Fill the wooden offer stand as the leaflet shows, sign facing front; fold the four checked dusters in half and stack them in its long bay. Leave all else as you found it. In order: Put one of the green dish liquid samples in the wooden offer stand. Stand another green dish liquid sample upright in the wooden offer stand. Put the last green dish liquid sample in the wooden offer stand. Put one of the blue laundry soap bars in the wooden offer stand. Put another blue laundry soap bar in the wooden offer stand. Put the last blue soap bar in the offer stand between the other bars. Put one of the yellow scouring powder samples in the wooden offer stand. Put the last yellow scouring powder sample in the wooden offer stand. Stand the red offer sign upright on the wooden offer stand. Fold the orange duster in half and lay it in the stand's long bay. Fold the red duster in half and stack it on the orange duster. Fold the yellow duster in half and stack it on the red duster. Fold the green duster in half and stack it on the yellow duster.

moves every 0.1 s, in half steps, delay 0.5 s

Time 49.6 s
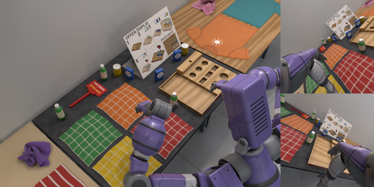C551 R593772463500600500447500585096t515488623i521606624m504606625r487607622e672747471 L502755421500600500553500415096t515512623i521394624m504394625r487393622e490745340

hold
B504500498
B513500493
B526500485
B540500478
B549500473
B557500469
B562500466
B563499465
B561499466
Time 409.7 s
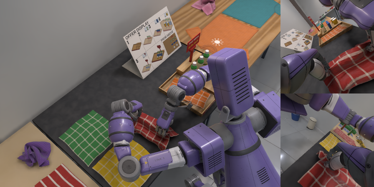C551 R524798429500600500442500419000t517549623i521565624m504555626r487556622e595754494 L487798454500600500446500416000t516457622i520443625m504445624r488448622e481764363

R511476506500504500500 L514476513498506500500
R511476506500504500500 L514476513500506500500
R509476506500504498500 L513476515500506500500
R509476506500504498500 L514476513500506500500
R509476508e514480503 L514476513500506500500
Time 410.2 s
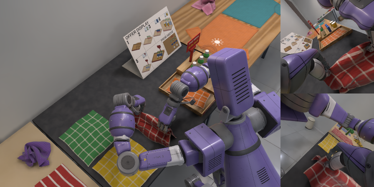C551 R526791431500600500439500421000t517549623i521565624m504555626r487556622e597750496 L490791457500600500441500419000t516457622i520443625m504445624r488448622e480763368

R509478506500504500500 L512480513500506500500
R507482504 L510482510
R504488503 L507488507500502500500
R502492502 L505492505500502500500
R502496500
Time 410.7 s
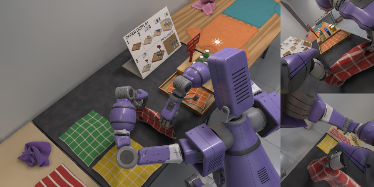C551 R529785433500600500436500423000t517549623i521565624m504555626r487556622e600746497 L494785461500600500437500423000t516457622i520443625m504445624r488448622e479763375

hold
hold
hold
hold
hold
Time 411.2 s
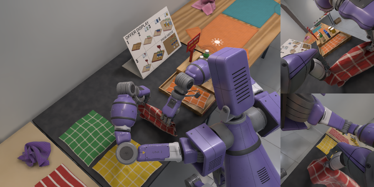C551 R530781434500600500435500424000t517549623i521565624m504555626r487556622e602743497 L496781463500600500434500425000t516457622i520443625m504445624r488448622e478761379

hold
hold
hold
hold
hold
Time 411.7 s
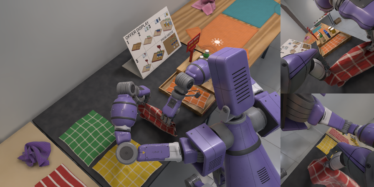C551 R530781434500600500435500424000t517549623i521565624m504555626r487556622e603743497 L496781463500600500434500425000t516457622i520443625m504445624r488448622e478761380

hold
hold
hold
hold
hold
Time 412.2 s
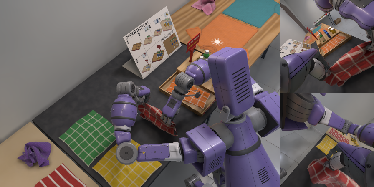C551 R530781434500600500435500424000t517549623i521565624m504555626r487556622e602743497 L496781463500600500434500425000t516457622i520443625m504445624r488448622e478761379

hold
hold
hold
hold
hold
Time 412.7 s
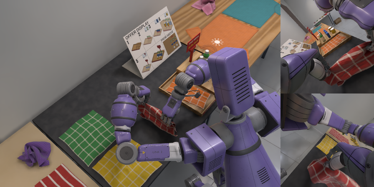C551 R530781434500600500435500424000t517549623i521565624m504555626r487556622e602743497 L496781463500600500434500425000t516457622i520443625m504445624r488448622e478761379

R503502505 L503502505
R508506510 L506504509
R513510517498502500500 L513510517
R518514522 L517514524
R523518527500500500500 L523518529
R528520532 L526520532
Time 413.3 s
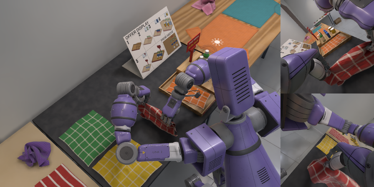C551 R530781434500600500435500424000t517549623i521565624m504555626r487556622e602743497 L496781463500600500434500425000t516457622i520443625m504445624r488448622e478761379

R530520535 L530522535
R528520534 L530520535
R528522534e538514516 L528520534
R530520535e542512515 L528520534e501506533
R530516535e542514515 L528518534
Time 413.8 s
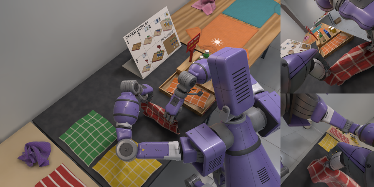C551 R535785440500600500434500425000t517549623i521565624m504555626r487556622e608746501 L501784469500600500434500424000t516457622i520443625m504445624r488448622e478763384

R528512532e540514512 L528512534
R528510532e539512510 L528510534
R528508534e537508508 L528506534
R528506534 L528506534
R528504534 L528504534
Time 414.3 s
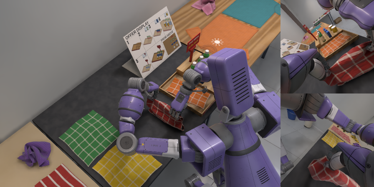C551 R543790449500600500434500425000t517549623i521565624m504555626r487556622e619751506 L509790478500600500434500425000t516457622i520443625m504445624r488448622e478765393

R528504534 L528502534
R528504532 L528502534
R528502532 L528504534
R528502534 L526504532
R528504532 L526504532
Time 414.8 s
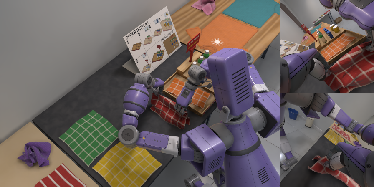C551 R550792457500600500434500425000t517549623i521565624m504555626r487556622e629754509 L516792487500600500434500425000t516457622i520443625m504445624r488448622e480766403

R526506530 L525506530
R525506530e533502499 L525506530
R523506527e531500498 L523506527
R523508525 L523506527
R523510525 L523508527
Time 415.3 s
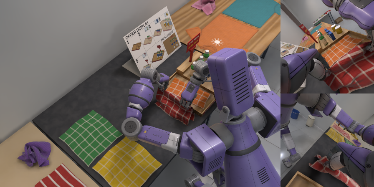C551 R558793468500600500434500425000t517549623i521565624m504555626r487556622e640757510 L524793497500600500434500424000t516457622i520443625m504445624r488448622e483767413

R521508527 L523508527
R523508527 L521510525
R523508525 L521508525
R522508523 L521508525e514498521
R520508522 L519508524e514496521
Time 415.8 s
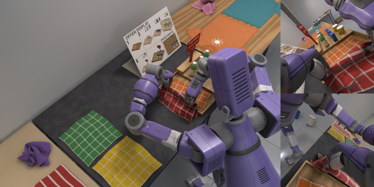C551 R565795475500600500434500425000t517549623i521565624m504555626r487556622e649759509 L531795505500600500434500424000t516457622i520443625m504445624r488448622e487767421

R518508520 L518508522e514496521
R518508520 L518508520
R518508522 L518508520
R518508522 L518510520
R518510520 L518510520
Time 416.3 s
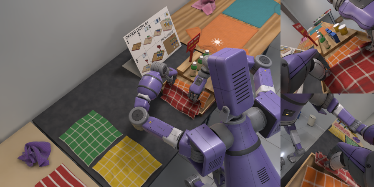C551 R571797482500600500434500425000t517549623i521565624m504555626r487556622e656762508 L537797512500600500434500425000t516457622i520443625m504445624r488448622e492767429

R519510518 L518508520
R519508518e522498494 L516508520
R517506518 L514508519
R514506519 L515508517
R515508517 L517508518
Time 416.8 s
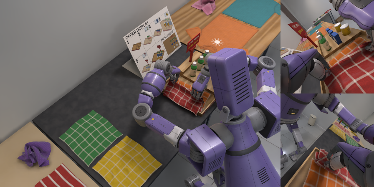C551 R576800488500600500434500425000t517549623i521565624m504555626r487556622e661763507 L542800517500600500434500424000t516457622i520443625m504445624r488448622e496767434

R517508518 L515508517
R517508518 L515506517
R515508517 L513506517
R513508515 L513506517
R512506513 L511506515
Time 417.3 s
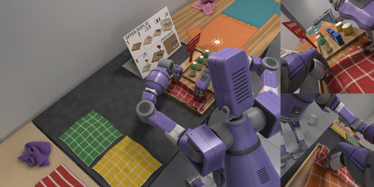C551 R580802493500600500434500425000t517549623i521565624m504555626r487556622e665764506 L546802522500600500434500425000t516457622i520443625m504445624r488448622e500768439

R509504508 L508504510
R505502505 L503502505
hold
hold
hold
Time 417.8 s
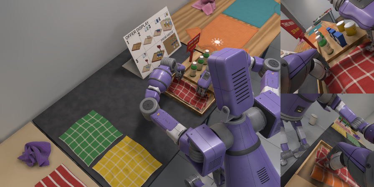C551 R584804498500600500434500425000t517549623i521565624m504555626r487556622e668765505 L550804527500600500434500425000t516457622i520443625m504445624r488448622e505769443

R498498498 L500498500
R498494498 L498494498
R497488495 L495486495
R496482491 L493480493
R492478488 L491476492
R490476488 L490474490
R491474486 L486472487
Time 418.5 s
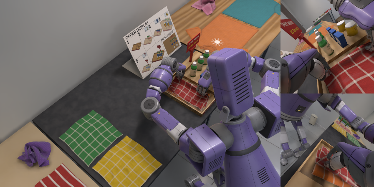C551 R585804499500600500434500425000t517549623i521565624m504555626r487556622e669765504 L551804528500600500434500424000t516457622i520443625m504445624r488448622e506769444

R489476483e493484503 L487472485
R488476481 L485474483
R486478481 L485474483
R486478481 L483474482
R486478479 L484476480
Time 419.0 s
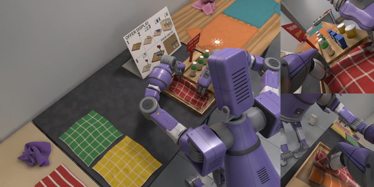C551 R583799496500600500434500425000t517549623i521565624m504555626r487556622e667764505 L549799526500600500434500424000t516457622i520443625m504445624r488448622e504767443

R484478478 L482476478e483484484
R482480478 L482478480e483484482
R482482478 L482480480
R482484478 L480480478
R481486476 L478482477
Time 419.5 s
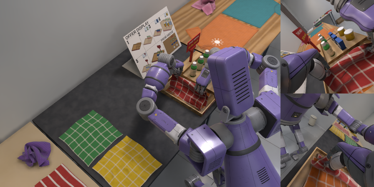C551 R580793492500600500434500425000t517549623i521565624m504555626r487556622e664760506 L546791521500600500434500424000t516457622i520443625m504445624r488448622e500764440

R483486476 L478484477
R484488478 L482486480
R485488483 L485488483
R490492488e494486501 L488490487
R493496493e500490500 L493494494
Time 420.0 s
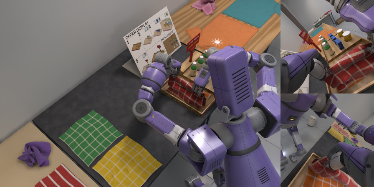C551 R575788486500600500434500425000t517549623i521565624m504555626r487556622e659757507 L541786515500600500434500425000t516457622i520443625m504445624r488448622e496761434

R499498496
L498500500
hold
hold
hold
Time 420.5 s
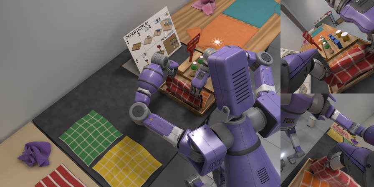C551 R571784481500600500434500425000t517549623i521565624m504555626r487556622e655755508 L536782510500600500434500424000t516457622i520443625m504445624r488448622e492760430

hold
hold
hold
hold
hold
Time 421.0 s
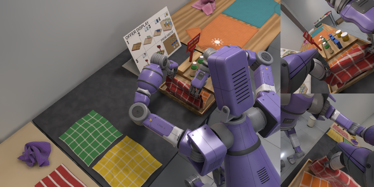C551 R570784480500600500434500425000t517549623i521565624m504555626r487556622e654754508 L536782510500600500434500425000t516457622i520443625m504445624r488448622e492760430

hold
hold
hold
hold
R502502500 L500502502
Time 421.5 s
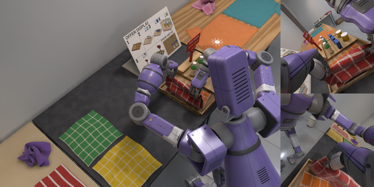C551 R570784480500600500434500425000t517549623i521565624m504555626r487556622e654754508 L536782510500600500434500425000t516457622i520443625m504445624r488448622e492760430

R502504502 L501504504
R503508505 L503508507
R507512507 L505512507
R509516508 L506514509
R508516510 L506514509
R508514510 L508514512
R510514512 L508512512
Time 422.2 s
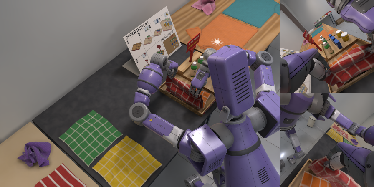C551 R570784480500600500434500425000t517549623i521565624m504555626r487556622e654755508 L536782510500600500434500425000t516457622i520443625m504445624r488448622e492760430

R512512513 L510512512
R513512515 L509510514
R513510515 L509510514
R511510515 L509510514
R512510513 L511510515
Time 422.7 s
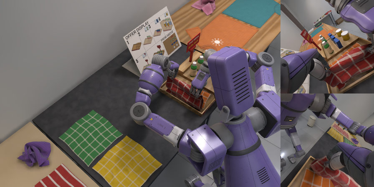C551 R572787482500600500434500425000t517549623i521565624m504555626r487556622e656757508 L538785512500600500434500425000t516457622i520443625m504445624r488448622e493761432

R512510513 L511508515
R511512515 L509510514
R511512515 L509510514
R512512513 L510510512
R514512513 L512510513
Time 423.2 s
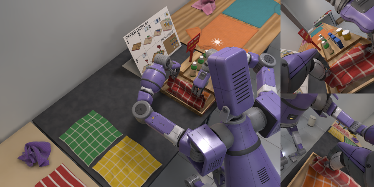C551 R575791486500600500434500425000t517549623i521565624m504555626r487556622e660759507 L541788516500600500434500425000t516457622i520443625m504445624r488448622e496763435

R512512513 L512510513
R512512513 L509510514
R510510512 L508510512e507496507
R508508510 L506508509
R507506506 L505504507
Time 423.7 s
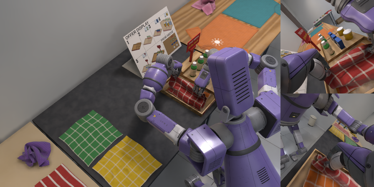C551 R578793489500600500434500425000t517549623i521565624m504555626r487556622e663761507 L543791519500600500434500424000t516457622i520443625m504445624r488448622e499764438

R505502503 L503502505
R502502502
hold
hold
hold
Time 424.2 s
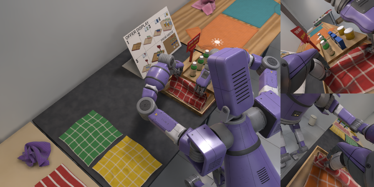C551 R581796493500600500434500425000t517549623i521565624m504555626r487556622e665762506 L546794523500600500434500425000t516457622i520443625m504445624r488448622e501764440

R502500500498500502500
R502500500497500504500 L500502502
R504500503493500507500 L502502502500500502500
R505500505490500510500e518504493 L502502502498500502500
R505500505487500512500 L501500504498500502500
R505500505487500512500 L503502505497500504500
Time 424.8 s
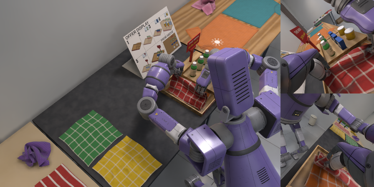C551 R581797494500600500434500425000t517549623i521565624m504555626r487556622e665762506 L547794523500600500434500425000t516457622i520443625m504445624r488448622e502764441

R505502505488500510500 L504502503497500504500
R507502506487502512500 L502502502497500504500
R505502505487500512500 L501502504498500502500
R505502505485500511500 L503502505498500502500
R505502505485500511500 L503502505497500504500
